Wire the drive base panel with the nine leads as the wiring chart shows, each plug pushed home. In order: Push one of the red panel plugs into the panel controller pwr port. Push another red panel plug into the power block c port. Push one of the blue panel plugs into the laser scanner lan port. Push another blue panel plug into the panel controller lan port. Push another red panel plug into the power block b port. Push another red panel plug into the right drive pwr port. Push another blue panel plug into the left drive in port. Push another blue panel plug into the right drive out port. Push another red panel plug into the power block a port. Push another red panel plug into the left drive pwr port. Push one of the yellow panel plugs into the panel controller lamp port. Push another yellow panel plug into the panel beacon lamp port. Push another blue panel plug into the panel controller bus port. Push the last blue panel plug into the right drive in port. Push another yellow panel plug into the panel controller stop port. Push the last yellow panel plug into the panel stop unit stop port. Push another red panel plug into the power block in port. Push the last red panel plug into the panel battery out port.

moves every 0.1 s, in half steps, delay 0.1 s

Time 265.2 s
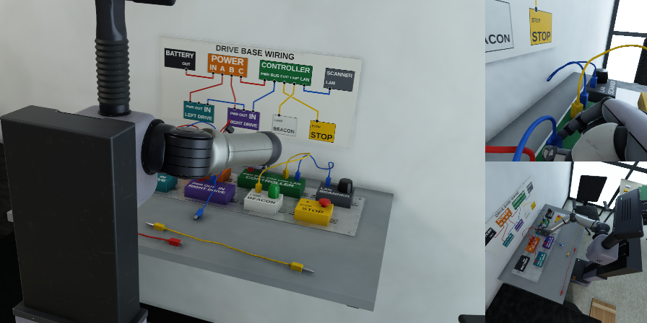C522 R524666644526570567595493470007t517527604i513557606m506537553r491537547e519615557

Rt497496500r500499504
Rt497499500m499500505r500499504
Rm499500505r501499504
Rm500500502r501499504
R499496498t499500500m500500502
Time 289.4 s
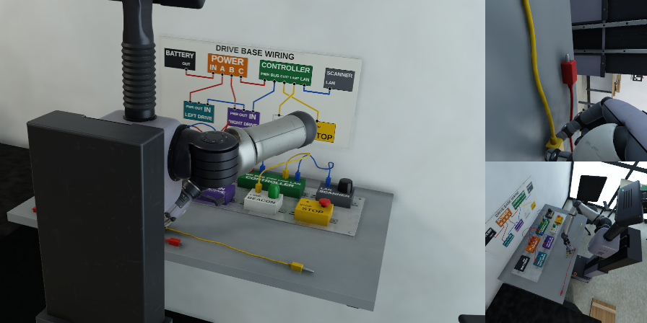C522 R454678564446580525465505407002t513528604i514549605m506536558r492534552e538599548

hold
Ri503477489m500500497r500500498
hold
hold
R500492500m500501499r500501498
R501484502
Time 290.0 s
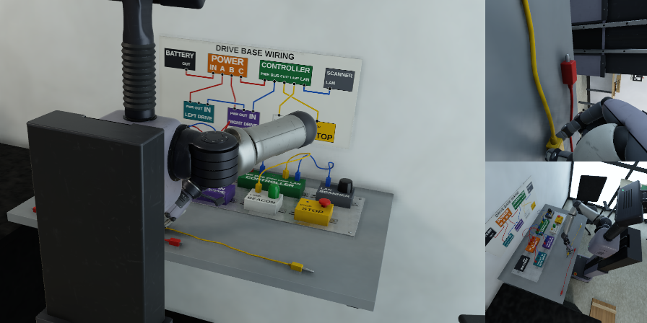C522 R454678564446580525465505407002t513528604i514550605m506536554r492534549e538599548

R506470504499498496500
R512458509497496492500
R523442517495492485500t504523490m500501499r500501499
R535430526491488476500
R547420536487482464500
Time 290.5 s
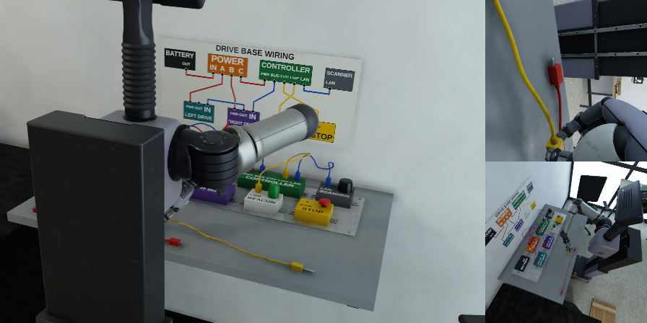C522 R458670566451584521468505405003t513528604i514550605m506538553r492536547e538591548

R556414544486476454500
R563412550485474446500
R565410551485472440500
R568410552488470436500
R570410552490470436500
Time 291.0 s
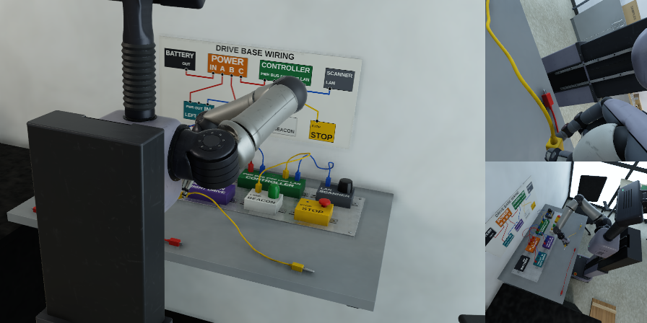C522 R470655574477597508485504401003t513528604i514550605m506538552r492536547e530578551

R570412551493470434500
R569414550496470436500
R571416551500470436500
R573422550501468438500
R578430553504464441500
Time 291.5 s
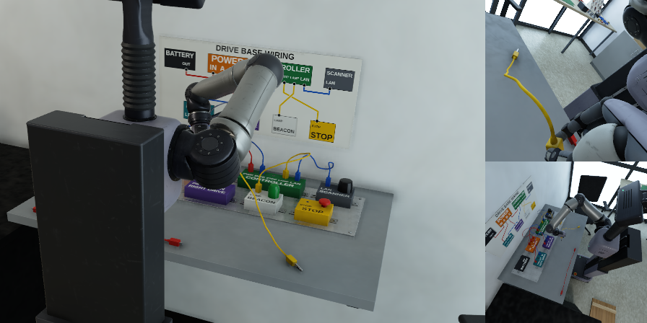C522 R485638584518598504507503400003t513528604i514550605m506538552r492536547e515566553

R581442554506458447500
R589454557509450454500
R595466557511444460500
R600474560513440466500
R603480561514438469500e522482479
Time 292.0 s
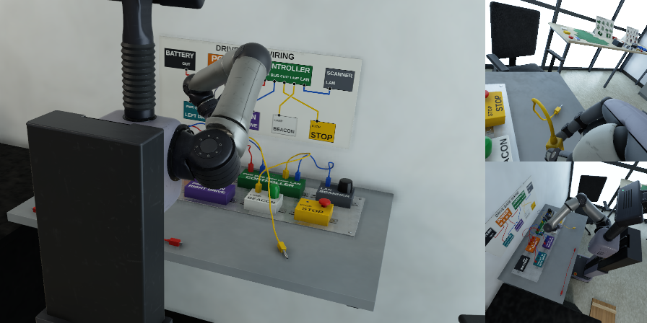C522 R503628596545587520538502408003t513528604i514550605m506538552r492536547e508561553

R598488567516436473500e529486479
R592496571516436475500e531492480
R580504582519436476500e527498486
R569514590522436477500e523506494
R556526597523436481500t505523490e520518503
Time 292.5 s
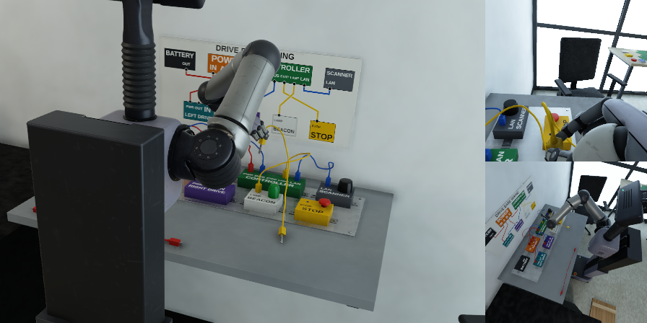C522 R522626611545574549573501431003t513528604i514550605m506538552r492536547e513558549

R549540599522440484500e519530512
R541560596519448487500e516546526
R535582592516456490500e510564539
R528600579511468494500e504578545
R522612567508480497500e496590548
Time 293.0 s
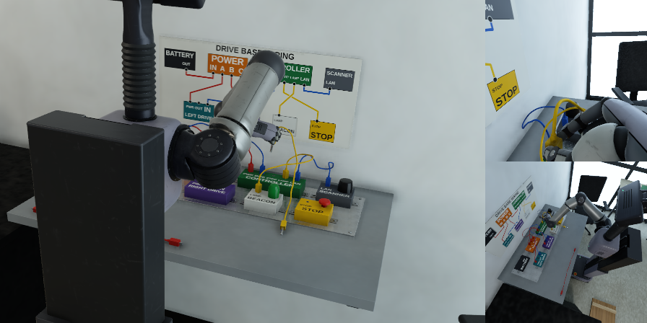C522 R532638633530562573593500462003t516528604i514550605m506538552r492536547e516568554

R516606551504488499500e492588543
R510594539t501523490e489580536
R504568524e492560524
R503544514
R500522506
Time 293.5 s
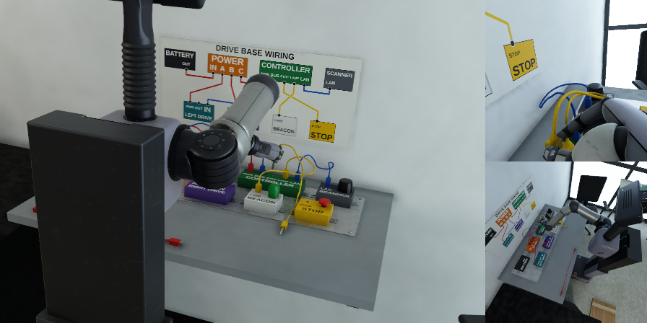C522 R534654640526561575594500467003t516528604i514550605m506538552r492536547e514580560

hold
hold
R497500499t500522490
hold
hold
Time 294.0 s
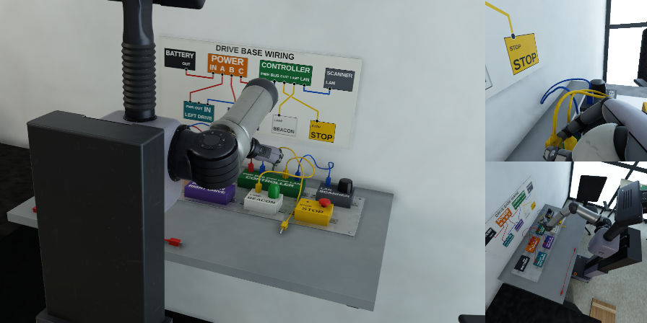C522 R534656641526560575594500467003t515528604i514550605m506538552r492536547e514583561

hold
hold
hold
R497502497496500495500
R497506497492500490500
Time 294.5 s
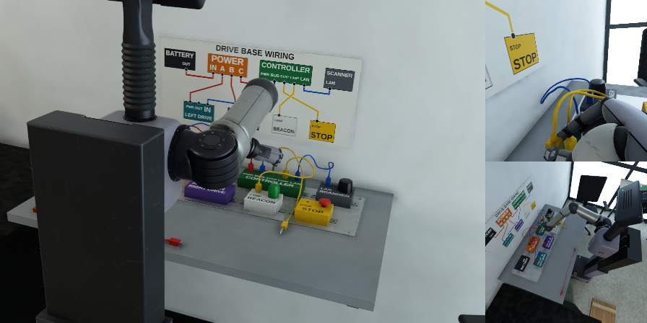C522 R534656641526560575595500467003t515528604i514550605m506538552r492536547e514583561

R497506497
R497504497
hold
hold
hold
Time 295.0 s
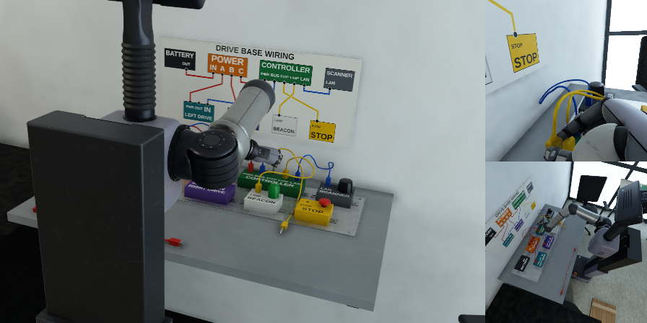C522 R534657641529562573594495467003t515528604i514550605m506538552r492536547e512584562

R496500499497500492500
R496502499494500489500
R496508499494500489500
R497512499t500522491
R497518499499500496500
R499518498
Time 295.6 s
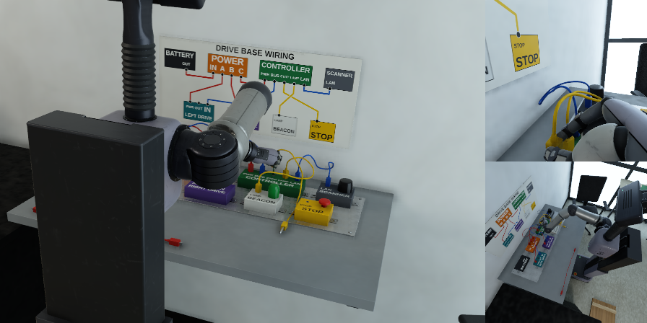C522 R534659641532562572594489468003t515528604i514550605m506538552r492536547e510586563

R499514498
hold
R497502499
hold
hold
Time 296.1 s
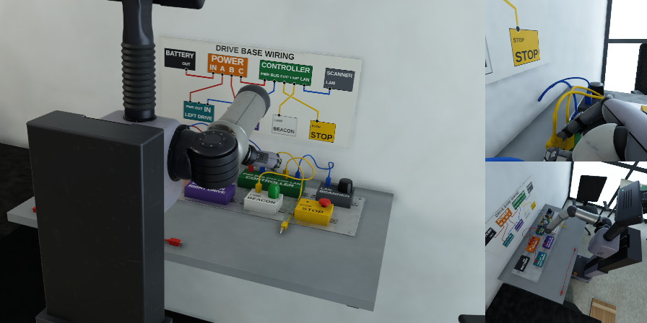C522 R534661641532562572594489468003t514528604i514550605m506538552r492536547e510588564

R500508500t501525489i505474487
R500514500t501527487i505473485
R497520499
R496524499
R494526502
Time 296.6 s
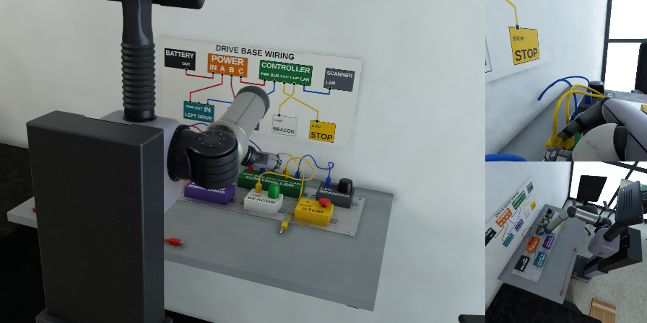C522 R534662640532562572594489468003t514528604i513549605m506538552r492536547e509589564

R494526500e501526504
R492530501
R492536501
R492540501t501526488
R492538503
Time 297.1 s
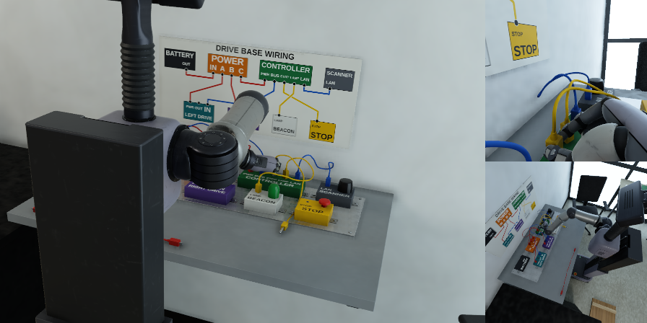C522 R533665640533561572594488467002t516530603i514550605m506538552r492536547e509592564

R494530500
hold
R498516501
R501510502
R501508502
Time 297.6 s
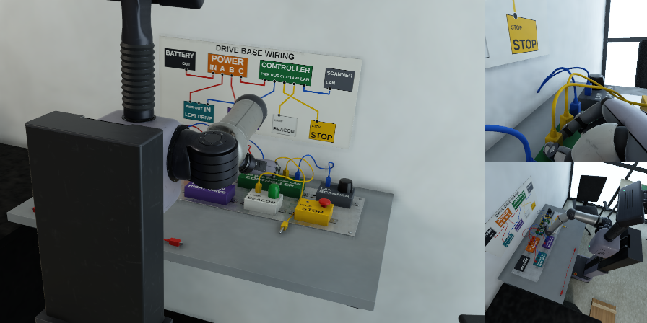C522 R533667640533561572594488467001t519531603i514551605m506538552r492536547e509594565

hold
hold
hold
R501498502
R503488501t499519492i504477490
R503488501t499507498i501492498
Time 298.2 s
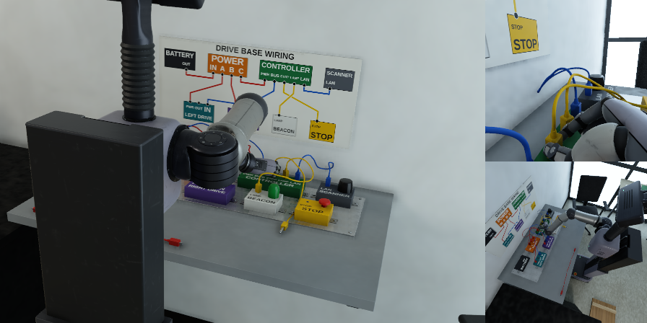C522 R533667640533562572594488468001t518531603i513551605m506538552r492536547e509593565

R500488500t501500500i500501500
R500490500t501499500i500502500
Rt501498500i500503500
Rt501497499i500503499
Ri500503500
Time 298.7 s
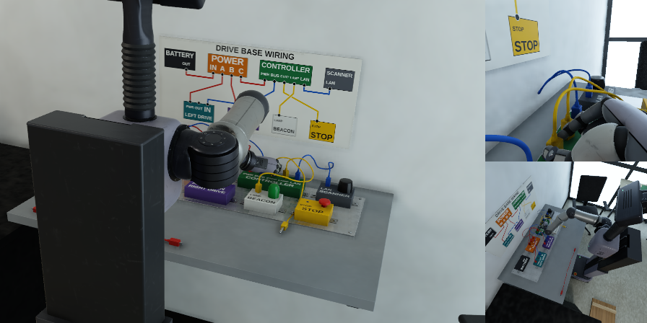C522 R534666641532562571594489468006t517527604i513554605m506538552r492536547e509592564

Ri500501500
Rt498498500i500501500m500499504r500499503
Rt497498501m500499505r500499504
R497496499t496497501r500500506
R497494499t497498501m499500505r500499505
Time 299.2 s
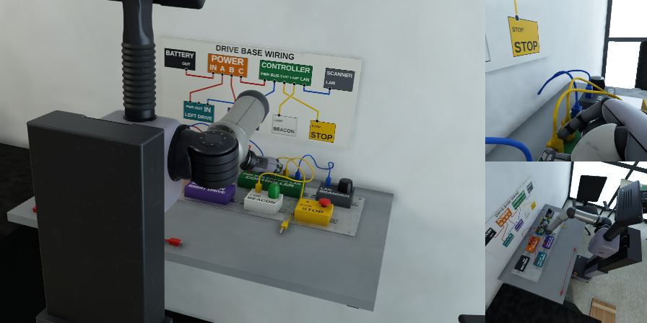C522 R534665641532562571594489468010t516524604i513556605m506537556r492535550e509592564

R497494497m499500502r500499504
R493496492m500500502r500499503
R490494484501500497500t499500500m500500502
R484474472
R477446459m500500502e512440485
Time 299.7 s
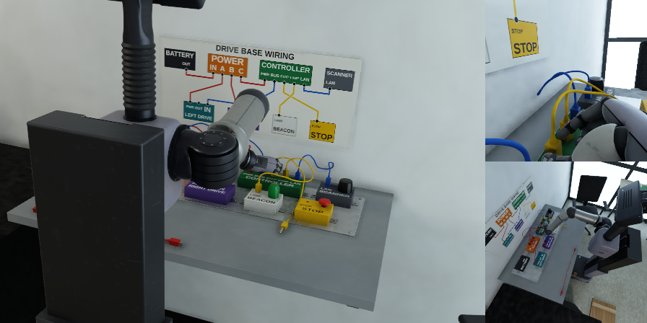C522 R533665639532562572594488468012t513522604i513557605m505537560r492534555e509589564

R472412446e516410473
R467390433m500500501e517390460
R457382422500498500500m500500501e513380447
R445388413498492501500e510382439
R427414403495482504500e505396437
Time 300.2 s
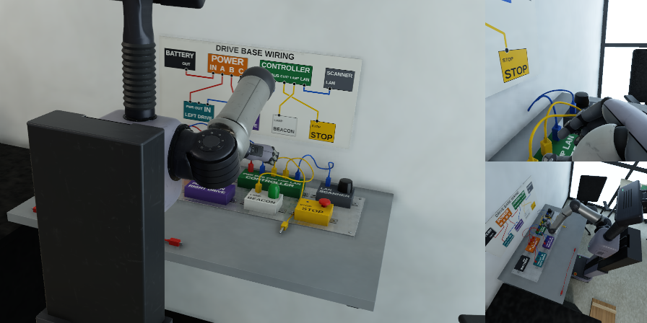C522 R528649630532561572594488468011t513522604i513557605m505537562r492534555e512573559

R408446393491474505500e502412440
R391474386488466509500e494430449
R381492383486462509500e490446459
R377502383484458508500e485456469
R377506387484458508500e479466478
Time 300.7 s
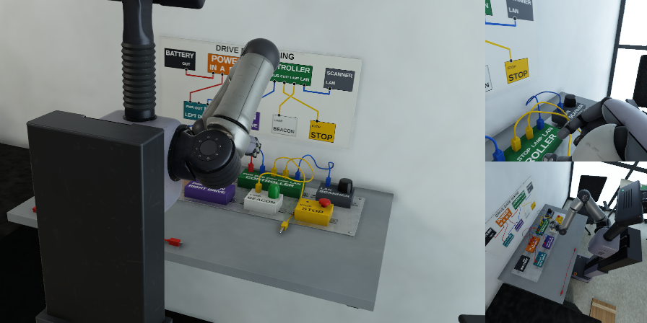C522 R510638609517566573599491485011t513522604i513557605m505537562r492534555e512556548

R377508406483456506500e473476489
R382510432483456506500e470486498
R387512469482456504500e470496506
R392512501482458504500e472502512
R397512522482458504500e476508515
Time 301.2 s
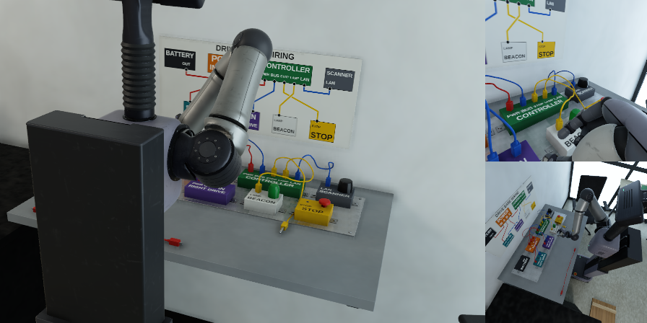C522 R483640592491575566598495519011t513522604i513557605m505537562r492534555e505552546

R405510532484462504500e478508514
R423508528488468502500e476504511
R444506522492476501500e474500505
R466502512
hold
